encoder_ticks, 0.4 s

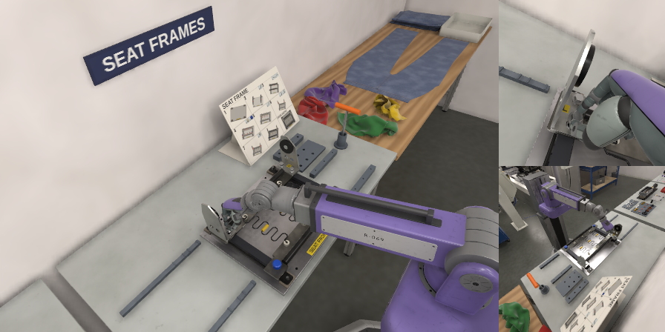R joints -10 82 29 -2 -43 26, 667 133 104, 4 24 -97, 99 -17 -1, 0, tips 15 37 121, 16 64 122, 7 33 73, -8 29 66, -17 31 58. Torso joints 716. Base. Camera 166 605 999, 47 -56 -68, -79 -61 -4
1933,2982,29,2028,1556,2340,0,15,37,121,16,64,122,7,33,73,-8,29,66,-17,31,58,716,0,0,2048

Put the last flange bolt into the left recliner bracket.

1933,2977,30,2028,1563,2339,0,16,41,119,17,59,121,6,32,73,-8,29,65,-16,31,59,716,0,0,2048
